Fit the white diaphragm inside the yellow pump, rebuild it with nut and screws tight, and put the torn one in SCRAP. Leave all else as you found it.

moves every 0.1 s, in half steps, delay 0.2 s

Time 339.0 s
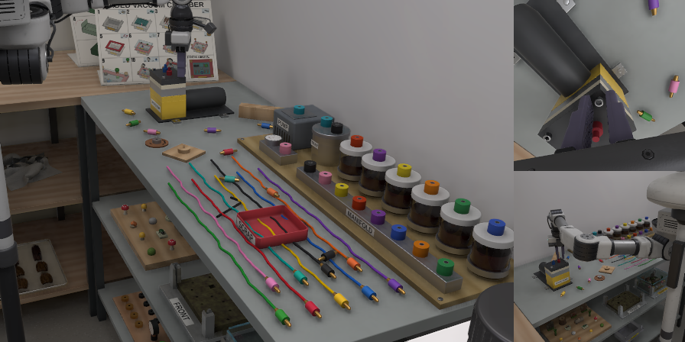C525 R451643712500600500523500403016e364591691

R500500500500388500500
R500500500500388500500
R499500502500388500500
R500500500500390500500
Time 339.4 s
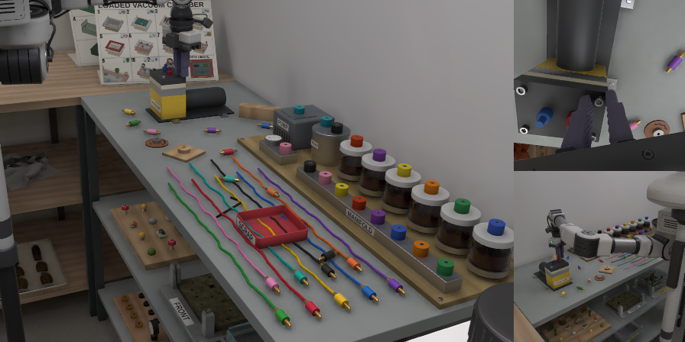C525 R451643712500600499582500443016e364588690

R500500500500390500500
R500500500500388500500
R500498500500388500500
R500500500500388500500
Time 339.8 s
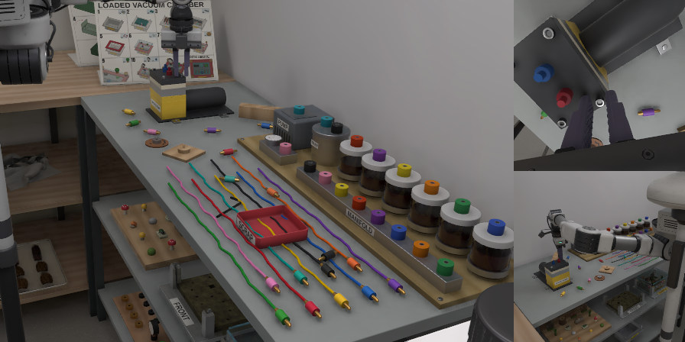C525 R451643712500600499597500522016e364584689

R500500500500390500500
R500500500500394500484
R500498500500416500500e502488496
R500500500500446500500
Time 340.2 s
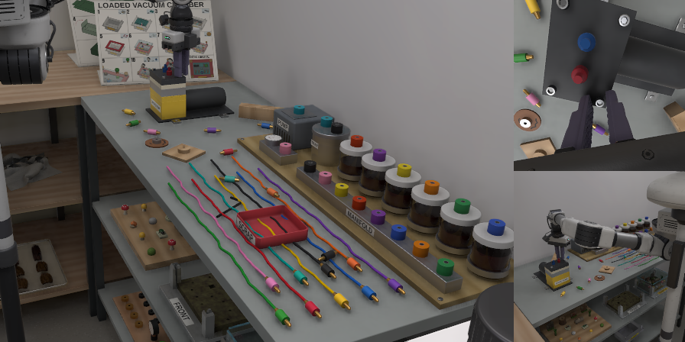C525 R451643712500600499549501587016e365579688

R500500500500484500500
R500500500500520500500
R500500500500560500500
R500500500500592500500
